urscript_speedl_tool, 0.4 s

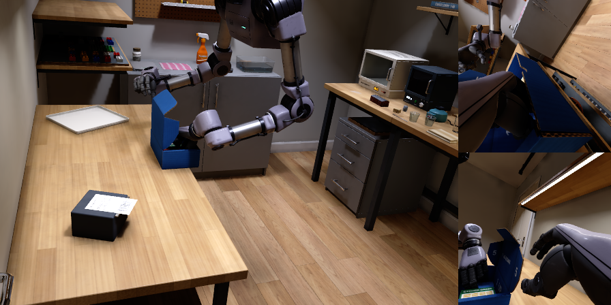R -264 492 1603, 27 57 -77, -29 -72 -63, 46, tips 15 17 124, 23 77 125, 5 78 125, -11 40 66, -27 38 59. L -117 645 1403, -41 91 -6, 30 7 -95, 21, tips 15 -29 125, 22 -64 125, 5 -64 125, -11 -40 66, -27 -38 59. Base. Camera 1485, 4 40 92, 99 -11 0

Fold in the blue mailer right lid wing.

speedl(in_tool([-0.030, -0.011, -0.003, 0.03, 0.11, 0.37]), a=5) # right
rq_move(131) # right
set_thumb([0.000, -0.003, 0.000]) # right
set_index([0.000, 0.000, 0.000]) # right
set_middle([0.000, -0.003, 0.000]) # right
set_ring([0.000, 0.000, 0.000]) # right
set_little([0.000, 0.000, 0.000]) # right
speedl(in_tool([0.000, 0.000, 0.000, 0.00, 0.00, 0.00]), a=5) # left
rq_move(177) # left
set_thumb([0.003, -0.001, 0.000]) # left
set_index([0.000, -0.003, -0.001]) # left
set_middle([0.000, 0.000, 0.000]) # left
set_ring([0.000, 0.000, 0.000]) # left
set_little([0.000, 0.000, 0.000]) # left
set_base([0.000, 0.000, 0.000])
